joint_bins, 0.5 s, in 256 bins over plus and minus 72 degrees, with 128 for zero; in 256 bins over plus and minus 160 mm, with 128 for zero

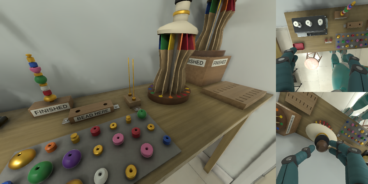R joints 149 76 -106 82 -59 101 83, 513 -293 1138, -1 0 -100, -65 76 1, 36, tips 0 -27 145, 12 26 146, -12 26 147. L joints 109 101 -44 119 -55 114 -34, 339 321 1127, 1 -1 -100, 0 -100 1, 126, tips 0 75 145, 12 -74 147, -12 -74 147. Torso joints 413. Base. Head -19 27. Camera 187 -30 973, 84 -29 -45, -32 -95 0

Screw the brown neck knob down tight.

120 129 141 128 124 132 29 73 128 128 128 128 128 128 128 128 128 128 128 128 128 128 128 128 255 128 128 128 128 128 128 128 128 128 127 128 128 128 128 128
